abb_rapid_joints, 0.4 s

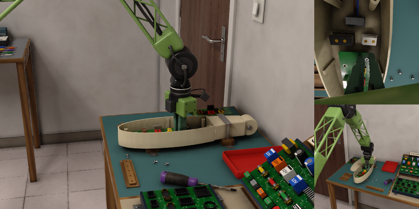R joints 4 45 99 0 35 157, 886 -62 837, 0 0 -100, 32 -95 0, 12. Torso joints 594. Base. Camera 583 -1248 1414, 18 92 -36, 98 -19 0
MoveAbsJ [4.3,45.3,99.2,0.2,35.4,156.8], vmax, fine, tool0;
g_MoveTo 12.4;
Set_torso [593.5];
Set_base [0.0,0.0,0.0];

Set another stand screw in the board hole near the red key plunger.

MoveAbsJ [4.7,42.9,98.7,0.2,38.3,155.9], vmax, fine, tool0;
